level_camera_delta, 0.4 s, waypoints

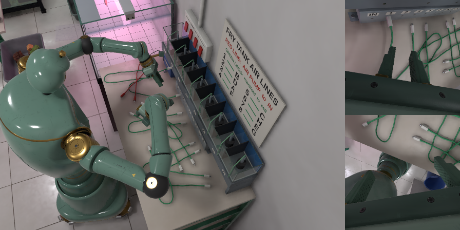R -88 1096 631, -21 96 16, 75 27 -60, 110. L -44 1199 942, 50 80 -33, -10 -32 -94, 26. Base. Camera 1351, 1 85 53, 100 -2 0

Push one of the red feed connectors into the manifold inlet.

R500500500500500500500 L448495499514563496500 B500500500
